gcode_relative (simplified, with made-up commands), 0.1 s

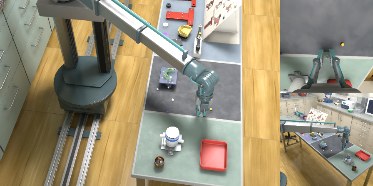R 605 755 878, 0 0 -100, -8 100 0, 17. Base. Camera 1635 642 2367, -59 -10 -80, -15 99 -1

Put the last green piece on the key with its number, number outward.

G91 G1 X0.0 Y0.0 Z-0.3 A0.0 B0.0 C0.0 S14.0
